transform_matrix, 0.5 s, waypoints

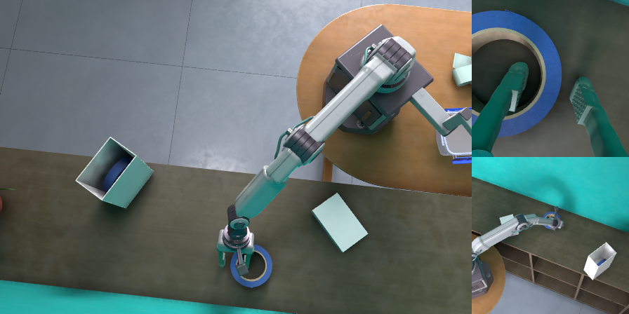R 601 138 25, 36 36 -86, 71 -70 0, 46. Camera 570 107 1200, -13 -16 -98, -78 63 0
matrix: 0.608 0.710 0.355 0.601 0.611 -0.704 0.363 0.138 0.508 -0.003 -0.862 0.025; gripper: 0.046

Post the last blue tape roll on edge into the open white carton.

matrix: 0.607 0.710 0.357 0.601 0.610 -0.704 0.363 0.138 0.509 -0.002 -0.861 0.025; gripper: 0.014
